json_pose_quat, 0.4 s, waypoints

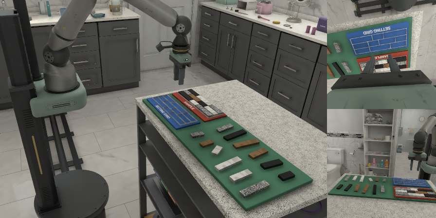R 477 -347 154, -1 0 -100, 6 100 0, 38. Base. Camera -68 -1346 643, 38 79 -49, 91 -42 2
{"arm": {"position": [0.477, -0.347, 0.154], "rotation": [0.004, -0.028, -1.000, -0.002], "gripper": 0.038}, "base": [0.000, 0.000, 0.000]}

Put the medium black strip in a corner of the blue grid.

{"arm": {"position": [0.586, -0.329, 0.091], "rotation": [0.001, -0.036, -0.999, -0.002]}}
